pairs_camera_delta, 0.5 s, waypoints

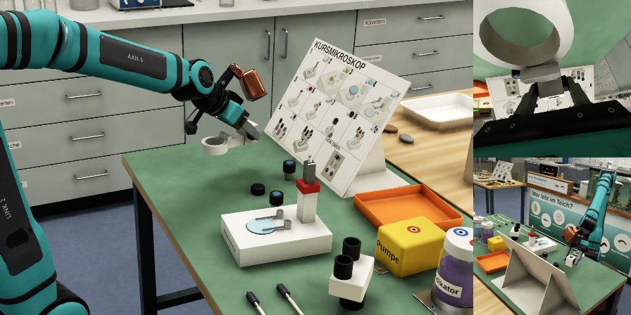R 28 -67 1488, 58 46 68, -58 -36 73, 55. Camera 685, 1 -90 -43

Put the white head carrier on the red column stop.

position x=+69 y=+2 z=-201 rotation rx=-0.5 ry=+11.1 rz=+5.1 grip=-10
